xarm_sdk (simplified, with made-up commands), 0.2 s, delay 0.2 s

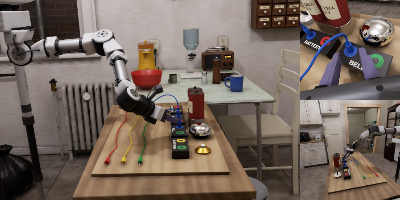R 890 -106 84, 61 59 -53, 69 -73 -1, 34. Camera 1022 -1301 496, -17 95 -26, 99 16 -4
arm.set_servo_cartesian([890.3, -106.5, 83.7, -178.6, -57.8, 42.3])
arm.set_gripper_position(260)

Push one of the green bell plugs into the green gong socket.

arm.set_servo_cartesian([855.8, -133.6, 156.9, -160.3, -47.9, 14.4])
